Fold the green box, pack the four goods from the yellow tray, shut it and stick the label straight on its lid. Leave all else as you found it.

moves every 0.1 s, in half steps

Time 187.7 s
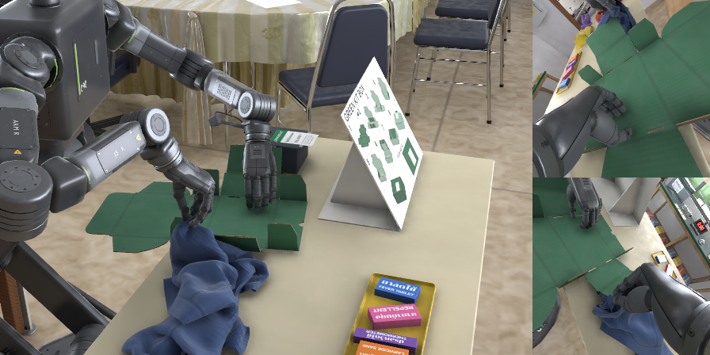C527 R463686569489599496595512527000t518540625i523554627m504548625r488547622l472549609e406636495 L491713636500600500495500600029t515477624i521432625m504432625r488432622l472431610e449662723

R517488452502532482500 Li500501500
R517492452502532482500 Lt499500501
R517498454502530484500
R516504456503526486500
R514510460501518490500 Lt499499500
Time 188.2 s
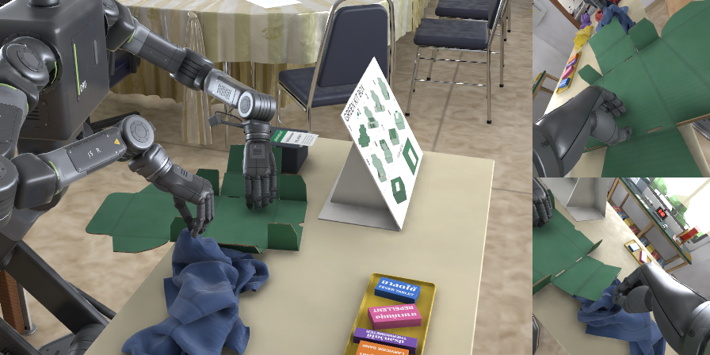C527 R466685556504600500600496500000t518540625i523554627m503548625r488547622l472549609e395630491 L491713636500600501495499600028t515476625i521432625m504432625r488432622l472431610e450662723

R511518469499510494500 Li500501500
R508526475
R504528479 Lt499498500
R504528481 L497526506
R505530487
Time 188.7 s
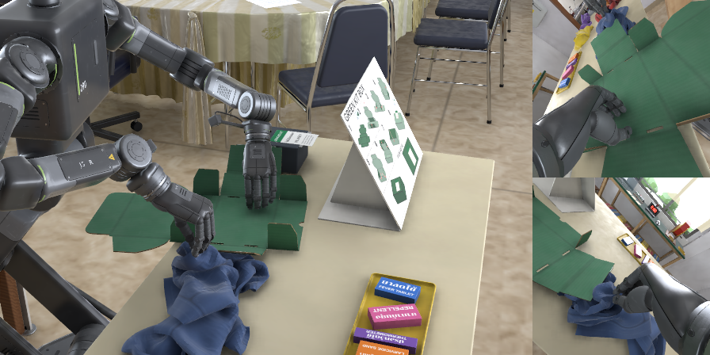C527 R468691549507600500600493496000t518540625i523554627m503548625r488547622l472549609e391628491 L491713636500600501495499600028t515476625i521433625m504432625r488432622l472431610e450662723

R505532491 Lt499497500
R506534495
R506534499 Lt499496500i499501501
R507534505
R505534510
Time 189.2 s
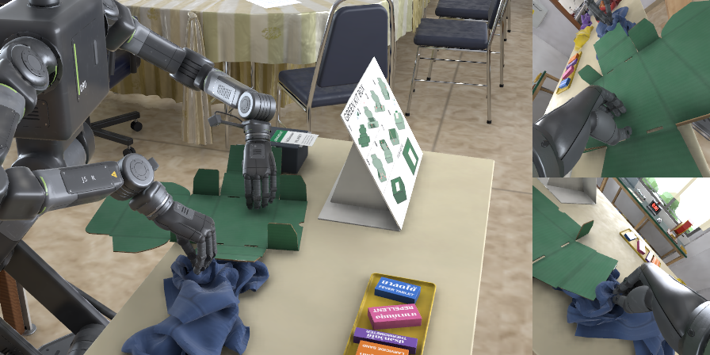C527 R468700548507600500600493496000t518540625i523554627m503548625r488547622l472549609e391632491 L491713636500600500495500600028t515476625i521433626m504432625r488432622l472431610e449662723

R506532516 Lt499495499
R505528512
R502520500 L499528506t500494499
R501514488 Li501500499
R500510484 Lt500493499
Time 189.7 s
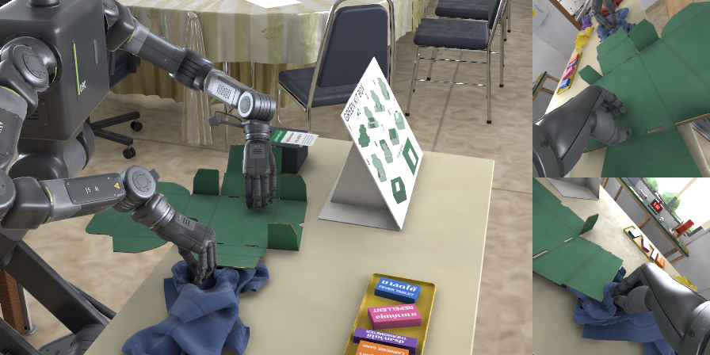C527 R468706549507600500600493496000t518540625i523554627m503548625r488547622l472549609e392635492 L491713636500600500495500600028t515476625i520433626m504432625r488432622l472431610e449662723

R502510482 Lt500493499
R502512482 Li500501500
R502512480 Lt499493499
R500510480
R502508482 Li500502500
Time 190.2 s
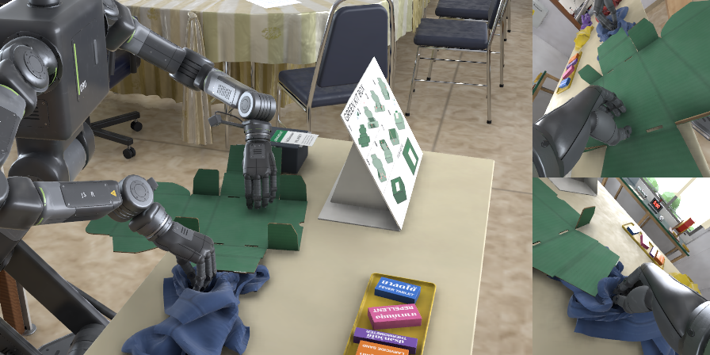C527 R468708545507600500600493496000t518540625i523554627m503548625r488547622l472549609e390633491 L491713636500600500495500600027t515475624i521432625m504432625r488432622l472431610e449662723

R503508486
Lt499493499
hold
Lt499492499i500503500
R504492498
R505468506
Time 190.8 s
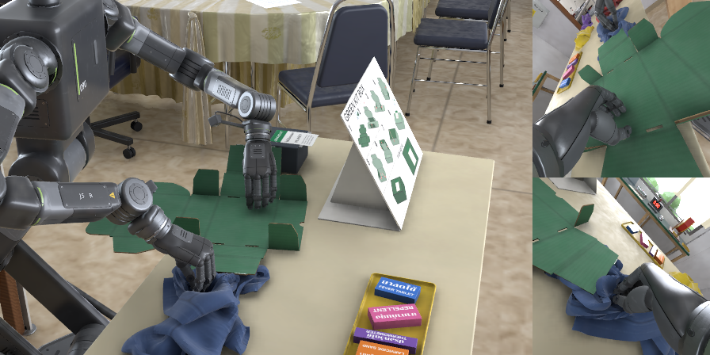C527 R468708544507600500600493496000t518540625i523554627m503548626r488547622l472549609e389632491 L491713636500600500495500600027t515474624i521432626m504432625r488432622l472431610e449662723

R506446516 Li500503500
R504436522 Li500503500
R503436528 Li500503500
R505436532 Lt499491499
R506438536
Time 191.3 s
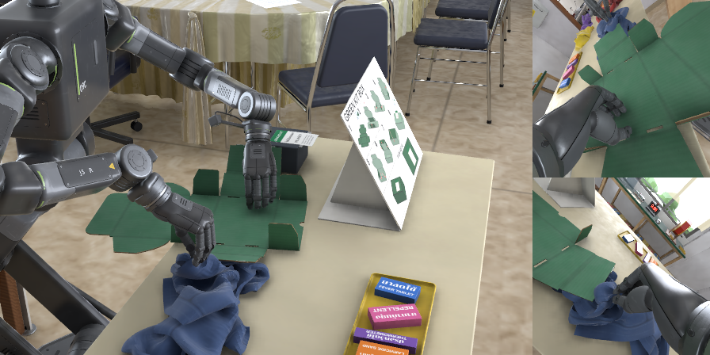C527 R468693549507600500600493496000t518540625i523554627m503548625r488547622l472549609e391629491 L491713636500600500495500600027t515475625i521433626m504432625r488432622l472431610e449662723

R504440538e524500502 Lt498490498
R503450532
R504472518 Li500503499
hold
Lt499491498
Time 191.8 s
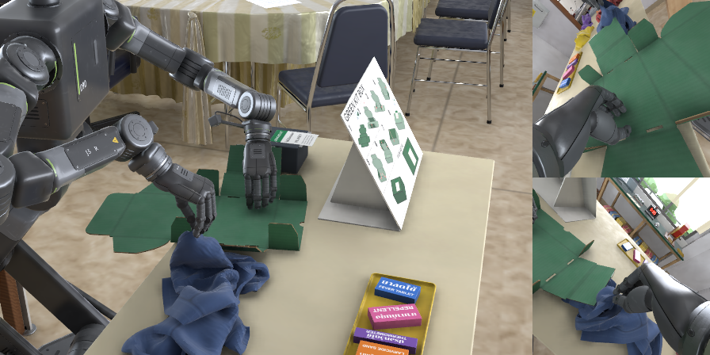C527 R468683555507600499600493496000t518540625i523554627m503548625r488547622l472549609e395630491 L491713636500600500495500600026t515474624i521432625m504432625r488432622l472431610e449662723

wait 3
R504500502
hold
Li500504499
hold
R504500502
Lt499492499
R500506498 L496510502t499493499i500501500
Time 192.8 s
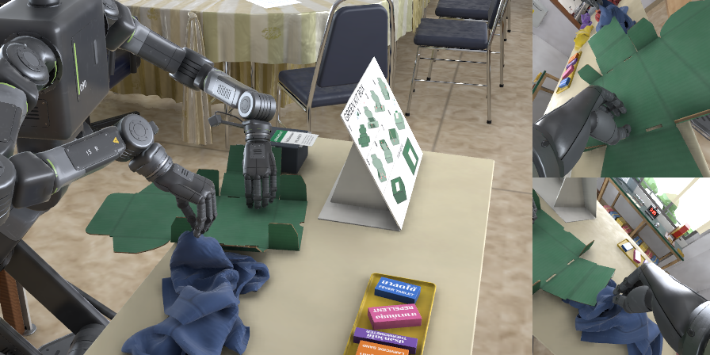C527 R468683555507600500600493496000t518540625i523554627m503548625r488547622l472549609e395630491 L491713636500600500495500600023t515472624i521435625m504432625r488432622l472431610e449662723

R493512495 L498490500i500501501
R492510497 L502458478500502500500i500500501m500501501
L507424451502504500500t501504501i500498501l500499500e545476469
L507410433506506499500t501507501i500497500
R500498500 L509410429506506499500t501507501
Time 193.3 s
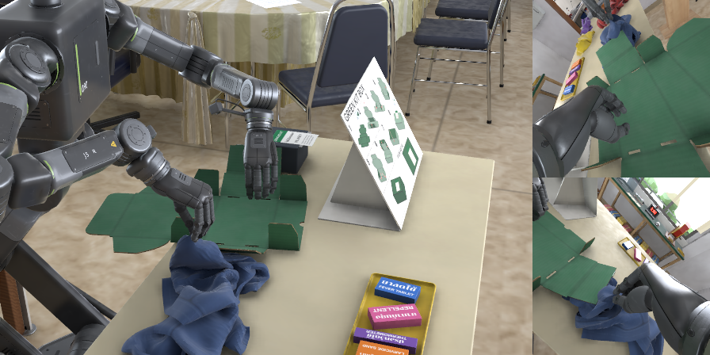C527 R467685554507600500600493496000t518540625i523554627m503548625r488547622l472549609e393630491 L492701628500600503498497600021t515470624i521434626m504433626r488432622l472430610e457658717

L506424423506504499500m500499500
L501440413506504499500t500502500i500499500r500499500
L496464402506506499500
L493484394506506499500
L489498393506506499500
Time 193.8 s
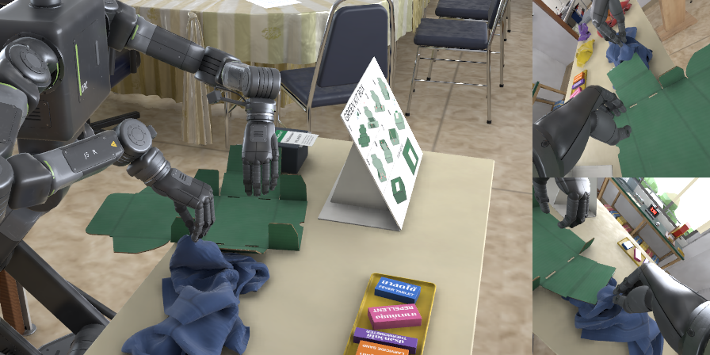C527 R467685554507600500600493496000t518540625i523554627m503548625r488547622l472549609e393629491 L492688604500600509503491600027t515474624i521432625m504432626r488431622l472430610e469653694

L489498391504506500500
L489500391504506500500
L489498391504506500500e505466389
L487500391504506500500e507444389
L489500393504504498500t500501500l500499500e501430391
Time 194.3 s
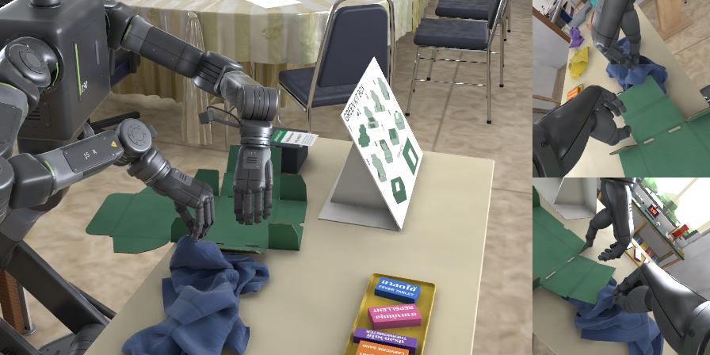C527 R467685554507600500600493496000t518540625i523554627m503548625r488547622l472549609e394629491 L489688574500599515509486599027t515474624i521432625m504432626r488431622l472430610e471645664

L491526408506504497500e488444399
L493552430504506498500e473476410
L497556466
L499536494
L503526512
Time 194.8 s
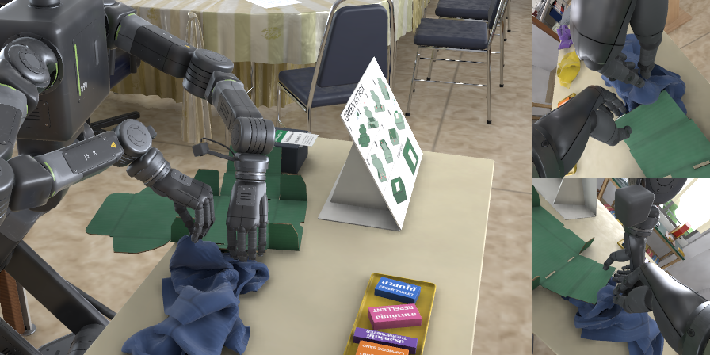C527 R467685554507600500600493496000t518540625i523554627m503548625r488547622l472549609e394630491 L488698559501598518512482598027t515475624i521432625m504432626r488431622l472429610e467639647

L501522514500500500500t500499500i500502500m500502499r500502500l500502500
R501500506 L499512514t500498500l500503500
R501504508 L499500514t501490498i500506499m500504499r500505500l500505500
R501506512 L502494516t500497500i500504500m500503500r500503500
R503506514 L502492518t500497500i500504500m500504500r500504500l501504500
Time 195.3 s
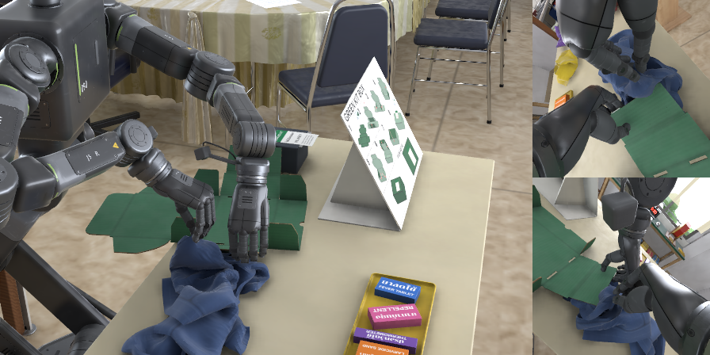C527 R467686555507600500600493496000t518540625i523554627m503548625r488547622l472549609e395631492 L488701562501598518512482598018t515469623i521436625m504435625r488435622l472433610e468641650

L500490518i500503500m500504500r500504500l501504500
L500490518t500498501i500504500m500504500r500505500l500505500
R498498502 L500490516t500497500i500504500m500504500r500505500l500504500
L502492516t500496500i500505500m500504500r500505500l500504500
L502492516t500495500i500501500m500504500r500505500l500506500
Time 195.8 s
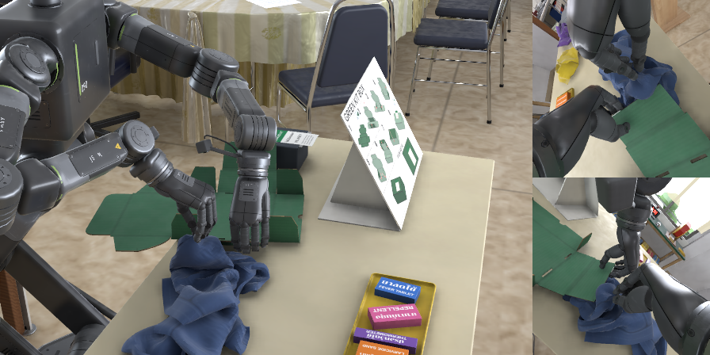C527 R468687557507600500600493496000t518540625i523554627m503548625r488547622l472549609e396633492 L489699566502598518512482598010t515467624i521442626m504442625r488442622l472440610e470641654

L500490516i500499500m500504500r500505500l500506500
Lt500501500m500504500r500505500l500505499
Lm500504500r500500499
L498498502t500494499i500504499m500501500r500502499l500501500
Lt502477492i499512496m500503498r500503499
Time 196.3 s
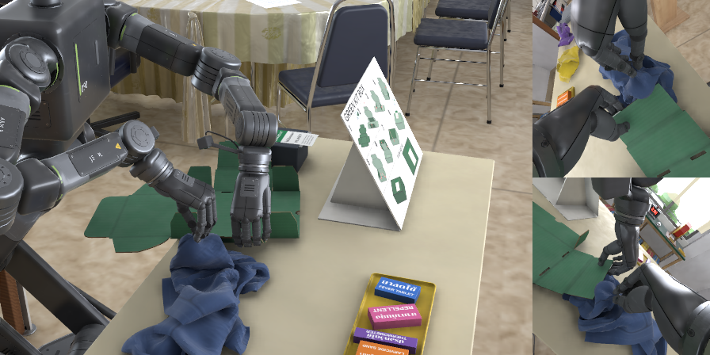C527 R468687557507600500600493496000t518540625i523554627m503548625r488547622l472549609e396633492 L489698568501598518512482598006t515466624i521441626m504447625r487446622l472447609e470641656

Lt504465483i499519492m501507495r501504498
Lt505463479i499519491m501511493r501507497
Lt505467481m501512493r501508496
Li499518491
Lt504468482i501519491
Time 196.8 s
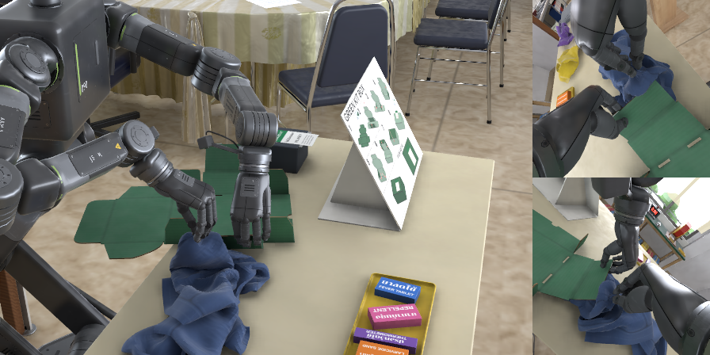C527 R468687557507600500600493496000t518540625i523554627m503548625r488547622l472549609e396633492 L489698568501598518512481598000t516458622i518445624m506447624r487448621l472447609e470641656

Lm499512494
hold
R494496503 L496496502
hold
hold
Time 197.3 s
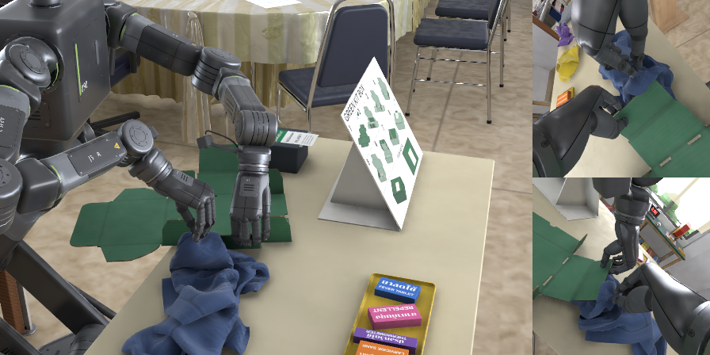C527 R467686557507600500600493496000t518540625i523554627m503548625r488547622l472549609e396632492 L489698568501598518512482598000t517458622i522445624m504447624r487449621l472447609e470641657

L498498502
hold
L498498502498500498500t502469483
R501498506 L500498502498506498500
R503500508 L502496504498512500500
R507502507 L502496502500516500500e501488488
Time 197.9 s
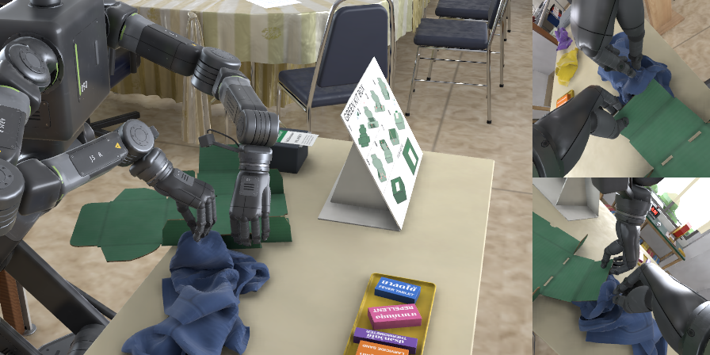C527 R468687557507600500600493496000t518540625i523554627m503548625r488547622l472549609e397633492 L489697569502598518518482597000t517458622i522445625m504448624r487450620l472447609e470641657

R507502507 L502496502500518498500
R507502507 L504494502500518498500e501486486
R505500508 L504494504500518500500t499469483
R505500508 L504496504500518500500
R505502508 L502496502498518500500
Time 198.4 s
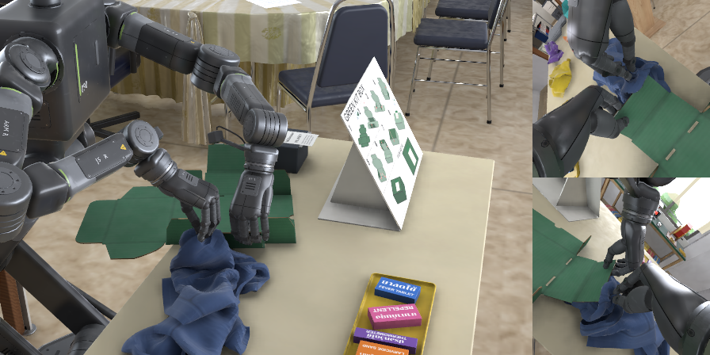C527 R470687559507600500600493496000t518540625i523554627m503548625r488547622l472549609e399635493 L490697569505598518533482593000t518457622i522444625m504449624r488451619l472447609e470638653

L500496502498512498500
L500496502500506498500
R500498502 Lt498470483i498521490r501502500
hold
hold
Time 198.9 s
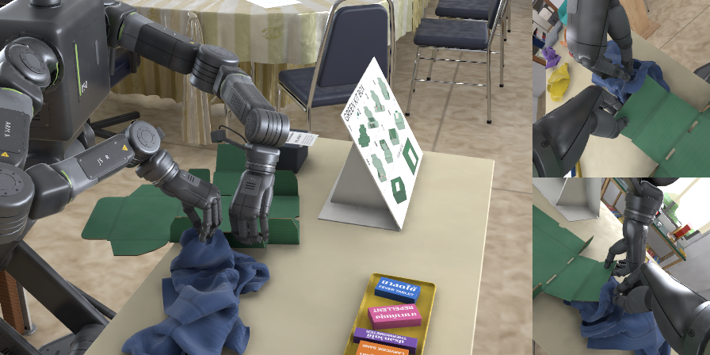C527 R470688559507600500600493496000t518540625i523554627m503548625r488547622l472549609e400636493 L491697569506598517537482591000t518457622i520444625m504448624r488451620l472447609e470638652

R499504494
R499510486
R498514482 L498498502t497470483i499522489r500503499
R500516482
R499520488
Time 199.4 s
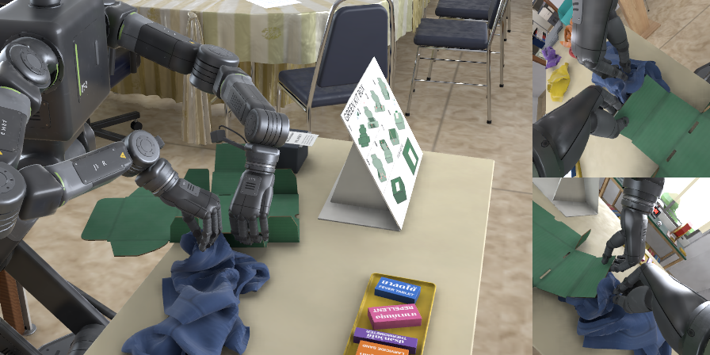C527 R470691555507600500600493496000t518540625i523554627m503548625r488547622l472549609e397634493 L491697568506598517536482591000t518457622i521444625m504449624r488452620l472447609e470638652

R499522494
R500524496
R498526496
R498526496 Lt496471484
R498526500
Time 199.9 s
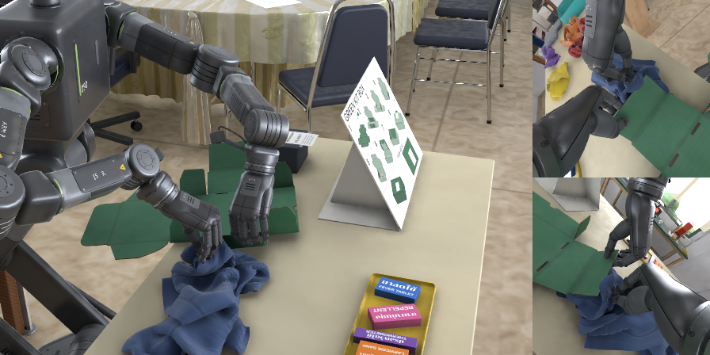C527 R470697554507600500600493496000t518540625i523554627m503548626r488547622l472549609e396636493 L491697569507598518536481591000t518457622i521442625m504449624r488453620l472447609e470638652

R498528502
R498530504
R499530506 Lt495471484i498525488r500499500
R497530510
R497530512 Lr500501500
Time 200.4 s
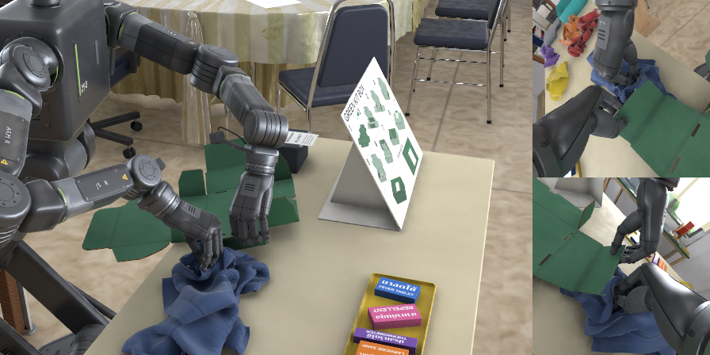C527 R471703556507600500600493496000t517540625i523554627m503548626r488547622l472549609e396640494 L491697569507598518536480591000t517457622i520442625m504449624r488453620l472447609e470638652

R499528512
R497522508
R496514504 Lt494472484r500498501
hold
hold
hold
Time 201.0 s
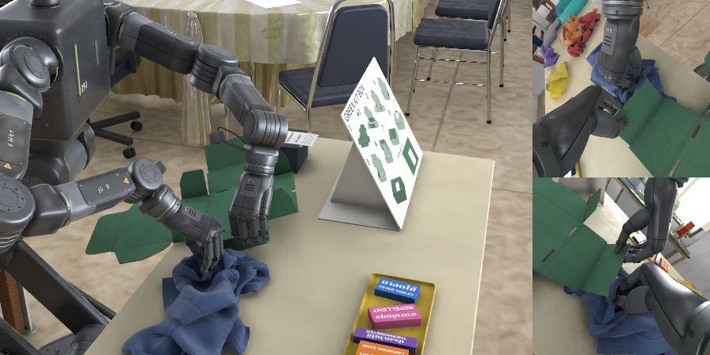C527 R471705557508600500600492496000t517540625i523554627m503549626r488547622l472549609e397642495 L491697569508598518536480591000t517457622i520441625m504450623r488452621l472447609e470638652

Li499526487m500508495r500501499
hold
hold
Lt493472484i499525488r500501500
hold
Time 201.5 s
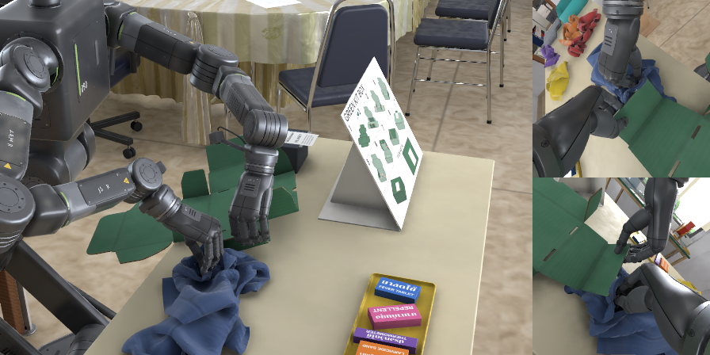C527 R471705557508600500600492496000t517540625i523554627m503549626r488547622l472549609e397642495 L491697569508598518536480591000t517457622i520441625m503450623r488453620l472447609e470638652

R498508500 Li499527487
R495498494 Lr500499500
R493486487
R492478485 L500494502496502502500
R495472486 Lr500501500
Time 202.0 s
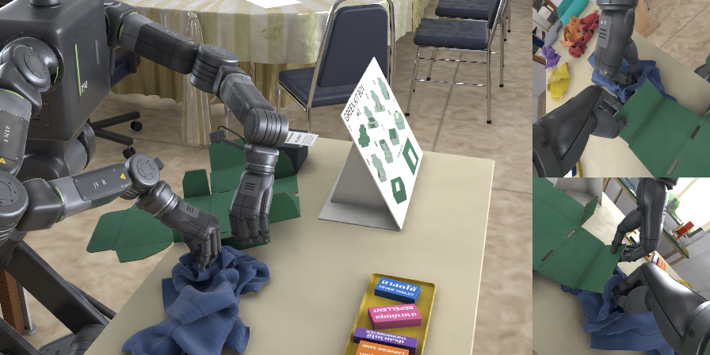C527 R470701555507600500600493496000t517540625i523554627m503549626r488547622l472549609e396639494 L491697568507598518536481591000t517457622i520442625m503450623r488453620l472447609e470638652

R495468488
R497466490 L498498504
R499464494 Lt493472485r500499500
R500464500
R498464504
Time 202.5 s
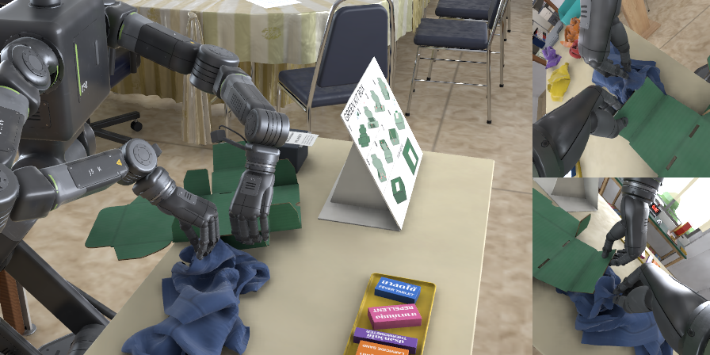C527 R469693553507600500600493496000t517540625i523554627m503548626r488547622l472549609e394634492 L491697568506598517536482591000t516457622i520443625m502449624r488452620l472447609e470638652

R501464506 Li499526487m502509495r500503499
R499464510
R499464514
R500468520e516494500 Lt494472484i498524488r500500499
R500470524e520498502
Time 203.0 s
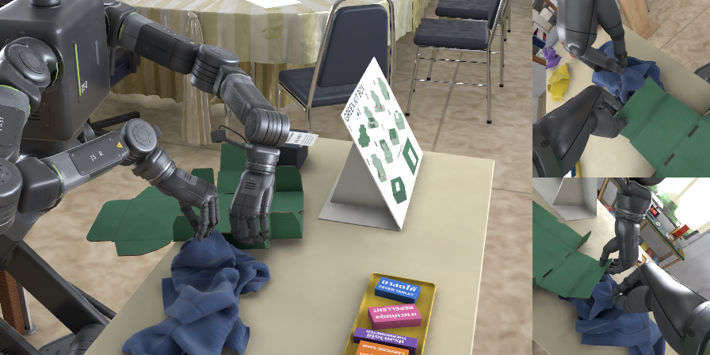C527 R469685556507600500600493496000t517540625i523554627m503548626r488547622l472549609e396632492 L491697568506598517536482591000t516457623i521444625m503449624r487452620l472447609e470638652

R500472524
R498474524 Lr501505498
R498482516
hold
R500496502
hold
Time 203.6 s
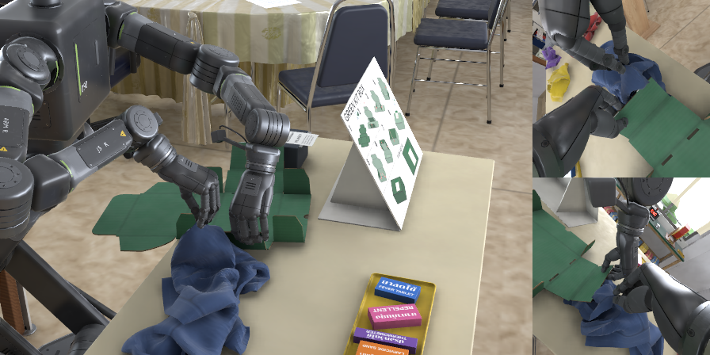C527 R470680560507600500600493496000t517540625i523554627m503548626r488547622l472549609e401634493 L491697569506598517537482591000t516458623i522444625m503449624r487451621l472447609e470638652

R498500500
R495510490
R494520481
R494526477
R494528477
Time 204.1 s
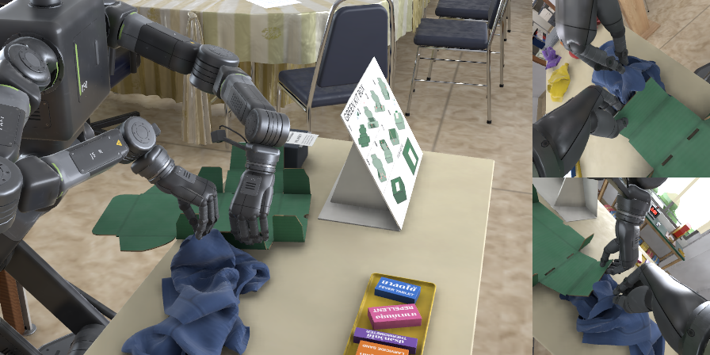C527 R469685555507600500600493496000t517540625i523554627m503548626r488547622l472549609e396632492 L491697568506598517537482591000t516458623i522444625m503448624r487451621l472447609e470638652

R496530480
R497534486
R497536492
R497538494
R498538498
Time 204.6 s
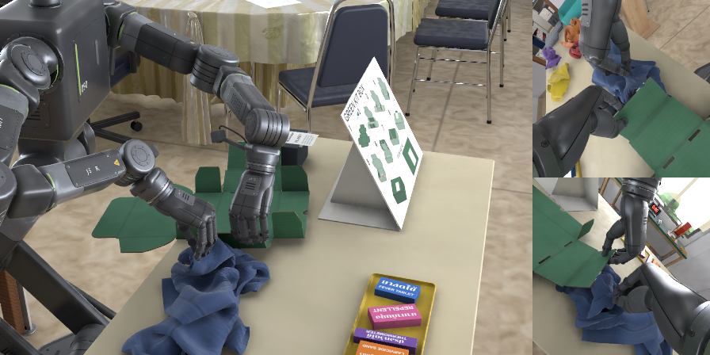C527 R468695552507600500600493496000t517540625i523554627m503548626r488547622l472549609e393632492 L491697568506598517537482591000t516457623i522444625m503449624r487452621l472447609e470638652

R500538502
R499538508
R497538512
R498538516
R498534520
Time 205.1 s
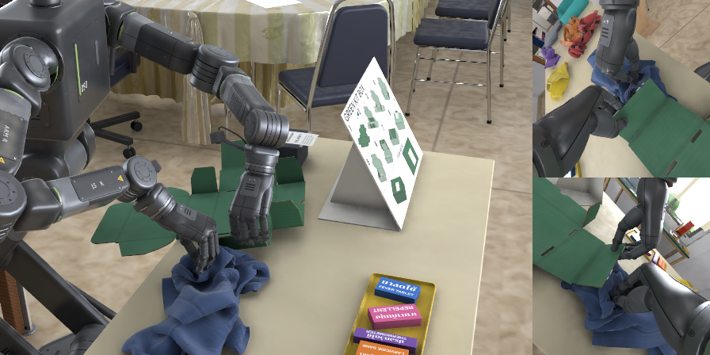C527 R469704555508600500600492496000t517540625i523554627m503548626r488547622l472549609e395638493 L491697569507598518536481591000t516457623i522442625m503449624r488453620l472447609e470638652

R497524514
R496510504 Li498526486r501503498
R495494490
R494480479
R494470477 Lm502509495r501504497
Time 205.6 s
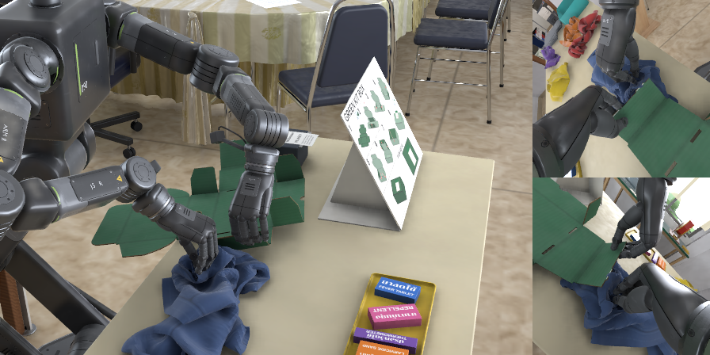C527 R468703554507600500600493496000t517540625i523554627m503548626r488547622l472549609e394638493 L491697569507598518536481591000t516457622i520442625m503449624r488453620l472447609e470638652

R496462478
R496458482 Lr501505497
R499456488
R500454496
R500452502
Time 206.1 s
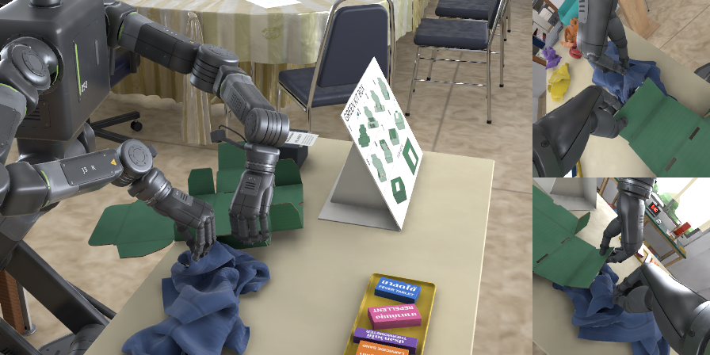C527 R468692551507600500600493496000t517540625i523554627m503548626r488547622l472549609e391630491 L491696568507598517537482591000t516457622i520443625m503449624r488453619l472447609e470638652

R499452506
R499452512
R500454516
R500458518 Lm502508495
R499474512
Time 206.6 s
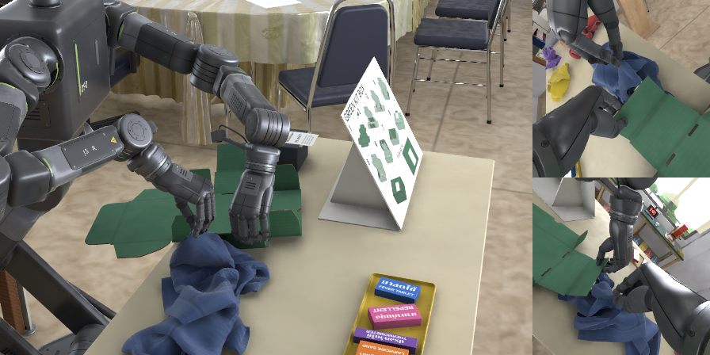C527 R468681554507600500600493496000t517540625i523554627m503548626r488547622l472549609e393629491 L491696568506598517537482591000t516457622i520443625m504448624r488453620l472447609e470638652

hold
R498496502 Lm500507497r501506496
R498496502
R498498502
R500512496
R501530490
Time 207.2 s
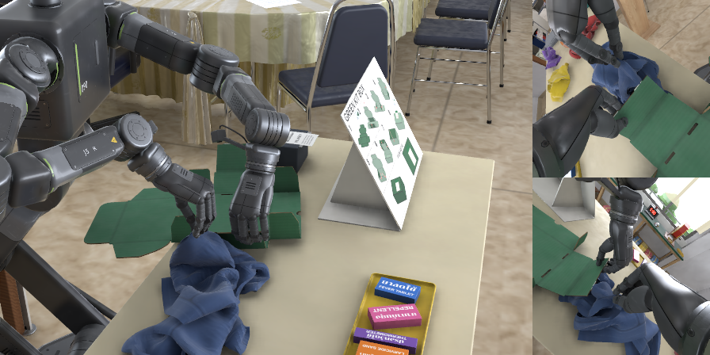C527 R468683553507600500600493496000t517540625i523554627m503548626r488547622l472549609e393629491 L491697569506598517537482591000t516457622i520443625m505448625r488453620l472447609e470638652

R501538486
R499540488
R499542494
R500542500
R498542504
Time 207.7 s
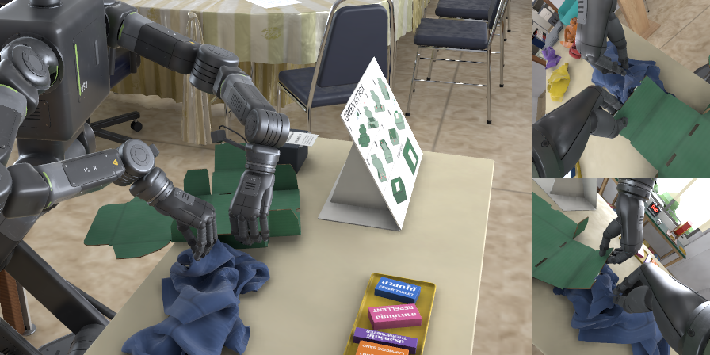C527 R468694551507600500600493496000t517540625i523554627m503548626r488547622l472549609e392631491 L491697569506598517537482591000t516457622i520443625m505448625r488453619l472447609e470638652

R499542506e506514503
R497542510
R500540516
R498540522
R498534524
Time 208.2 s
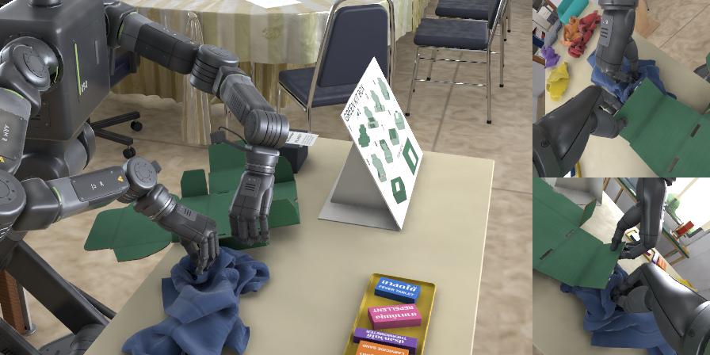C527 R469704555508600500600492496000t517540625i523554627m503548626r488547622l472549609e395638493 L491697569507598518536481591000t516457622i520442625m505448625r488454618l472447609e470638652

R498524518
R497510506
R495494490
R496480476
R495470472
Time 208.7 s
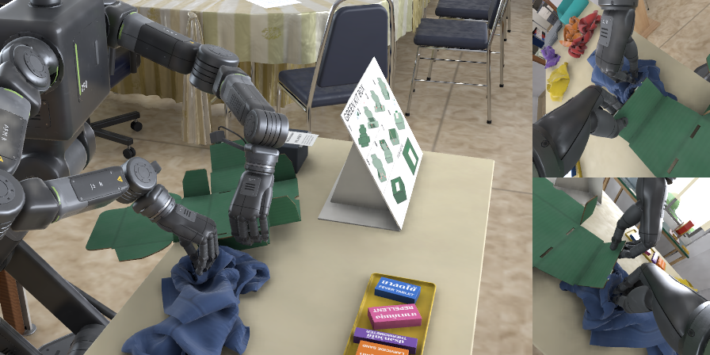C527 R468703553507600500600493496000t517540625i523554627m503548626r488547622l472549609e395637493 L491697568507598518536481591000t516457622i520442625m505448624r488454618l472447609e470638652

R498464476
R498460480
R498456484
R499452492
R500450500 Lt495473485m500508496r501504498
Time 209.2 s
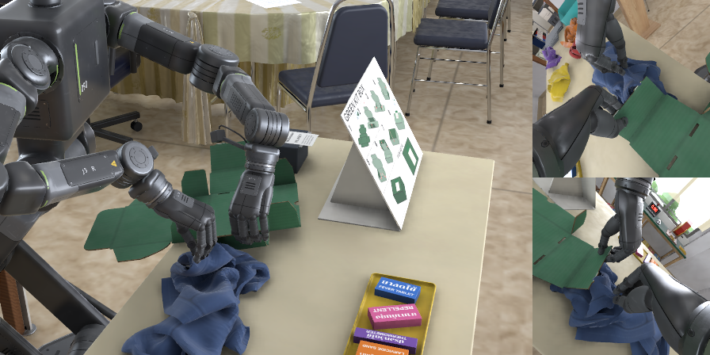C527 R468693549507600500600493496000t517540625i523554627m503548626r488547622l472549609e391629491 L491696568507598517537482591000t516457622i520442625m505448625r488454619l472447609e470638652

R498450504
R499450508
R499452512
R500454516
R499468512
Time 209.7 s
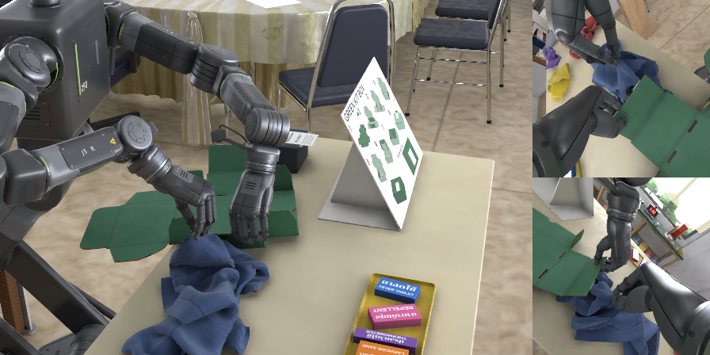C527 R468682552507600500600493496000t517541625i523554627m503549626r488547622l472549609e392627490 L491696568506598517537482591000t516456622i520442625m504448625r488453619l472447609e470638652

hold
hold
hold
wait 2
R490498505499486508500 Li499525488m501509495r501505497
R481504510496470517500
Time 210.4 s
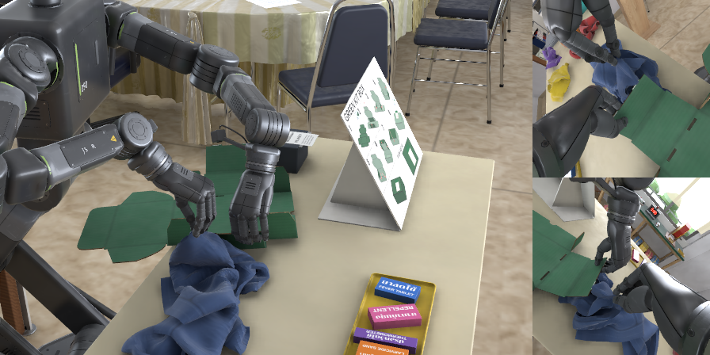C527 R468681552506600500600494497000t517541625i523554627m503548626r488547622l472549609e392627490 L491696568506598517537482591000t516457622i520443625m504448625r488453619l472447609e470638652

R477504510494464519500
R477506512496464519500 Li497523489m501508495
R477508512496464519500
R477508512496464521500
R477508512494464521500 Lt495471484i496520490r501507496
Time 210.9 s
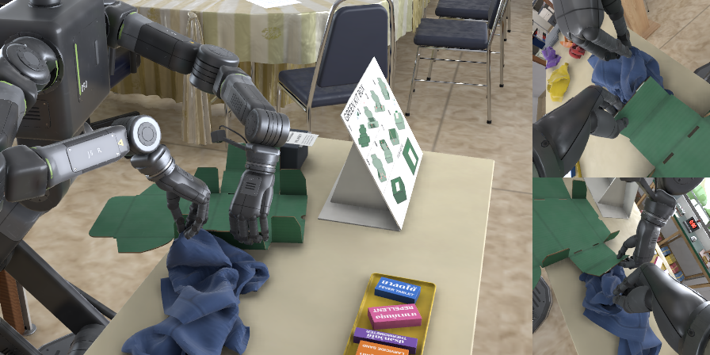C527 R461684554488599494594513532000t517541625i523554627m503548626r488547622l472549609e393626490 L491697569506598517537482591000t516458623i523444625m504449624r488452620l472447609e470638652

R477508512496466519500m502488493
R479510514497474514500
R480510516497484508500
R480510520498494504500
R480512520
